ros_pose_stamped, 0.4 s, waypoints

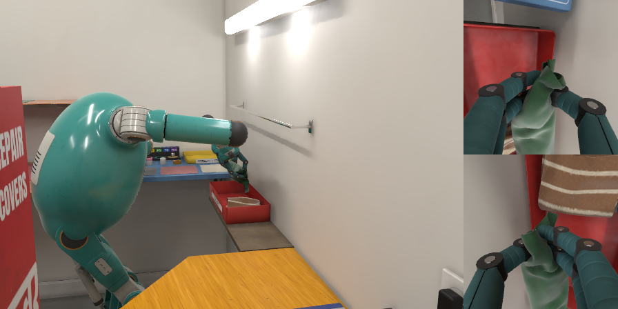R 558 -65 856, 49 -13 -87, -84 22 -50, 0, tips 0 -8 146, 12 4 146, -12 5 147. L 606 109 854, 48 -13 -87, 84 -22 50, 0, tips 0 8 146, 12 -6 147, -12 -7 147. Base. Camera -319 -1669 1276, 45 87 -18, 89 -46 0
right_pose: {position: {x: 0.5585, y: -0.0645, z: 0.8559}, orientation: {x: -0.589, y: 0.765, z: -0.205, w: 0.159}}
right_gripper: {position: 0.0000}
right_thumb: {thumb_x: 0.0000, thumb_y: -0.0083, thumb_z: 0.1464}
right_index: {index_x: 0.0115, index_y: 0.0045, index_z: 0.1464}
right_middle: {middle_x: -0.0115, middle_y: 0.0046, middle_z: 0.1473}
left_pose: {position: {x: 0.6057, y: 0.1095, z: 0.8540}, orientation: {x: 0.765, y: 0.590, z: 0.153, w: 0.206}}
left_gripper: {position: 0.0000}
left_thumb: {thumb_x: 0.0000, thumb_y: 0.0083, thumb_z: 0.1458}
left_index: {index_x: 0.0115, index_y: -0.0063, index_z: 0.1470}
left_middle: {middle_x: -0.0115, middle_y: -0.0070, middle_z: 0.1467}
base: {forward: 0.0000, left: 0.0000, turn_left: 0.000}

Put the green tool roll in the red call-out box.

right_pose: {position: {x: 0.5629, y: -0.0494, z: 0.8501}, orientation: {x: -0.583, y: 0.771, z: -0.205, w: 0.157}}
right_thumb: {thumb_x: 0.0000, thumb_y: 0.0181, thumb_z: 0.1309}
right_index: {index_x: 0.0115, index_y: -0.0139, index_z: 0.1367}
right_middle: {middle_x: -0.0115, middle_y: -0.0157, middle_z: 0.1359}
left_pose: {position: {x: 0.6131, y: 0.1237, z: 0.8471}, orientation: {x: 0.771, y: 0.583, z: 0.151, w: 0.205}}
left_thumb: {thumb_x: 0.0000, thumb_y: 0.0013, thumb_z: 0.1428}
left_index: {index_x: 0.0115, index_y: -0.0003, index_z: 0.1451}
left_middle: {middle_x: -0.0115, middle_y: -0.0021, middle_z: 0.1447}
base: {forward: 0.0000, left: -0.0002, turn_left: 0.000}
